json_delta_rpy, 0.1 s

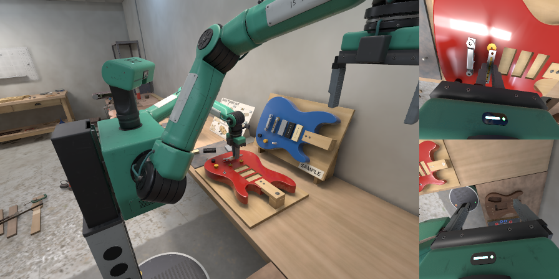R 387 -569 543, 0 0 -100, 0 -100 0, 110. L 541 38 119, 0 0 -100, 0 -100 0, 13. Base. Camera -19 -737 655, 42 81 -41, 87 -49 -6

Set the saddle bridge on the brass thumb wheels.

{"left": {"position": {"x": -0.2, "y": 0.0, "z": -6.7}, "grip": 0.00}}
